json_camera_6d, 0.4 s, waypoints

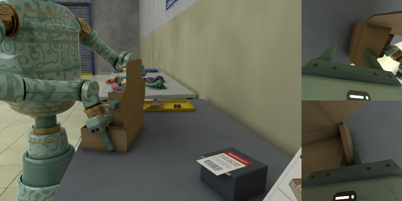R -137 158 786, 38 91 13, -18 21 -96, 9. L -110 -4 1069, 5 96 -29, -17 -28 -95, 85. Base. Camera 353, 0 -97 -23
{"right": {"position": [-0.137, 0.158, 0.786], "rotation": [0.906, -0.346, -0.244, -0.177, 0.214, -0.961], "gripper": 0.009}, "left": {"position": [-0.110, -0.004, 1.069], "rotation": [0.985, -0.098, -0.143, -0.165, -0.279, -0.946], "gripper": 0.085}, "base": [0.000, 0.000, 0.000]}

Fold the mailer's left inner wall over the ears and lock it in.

{"right": {"position": [-0.137, 0.163, 0.787], "rotation": [0.897, -0.364, -0.251, -0.182, 0.215, -0.960], "gripper": 0.005}, "left": {"position": [-0.119, 0.034, 1.018], "rotation": [0.983, 0.035, -0.183, -0.168, -0.252, -0.953], "gripper": 0.054}, "base": [0.000, 0.000, 0.001]}
